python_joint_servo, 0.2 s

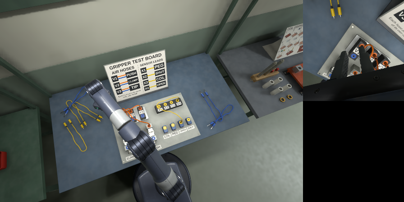R joints -22 46 37 0 97 -32, 598 215 232, 0 0 -100, 80 -60 0, 25. Torso joints 438. Base. Camera 211 95 1086, 35 -16 -92, -34 -94 3
arm.servo_j([-0.378, 0.803, 0.653, 0.003, 1.685, -0.550])
arm.gripper.move(0.025)
torso.move(0.438)
base.move(0.000, 0.000, 0.000)

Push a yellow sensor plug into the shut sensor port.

arm.servo_j([-0.431, 0.844, 0.584, -0.004, 1.721, -0.769])
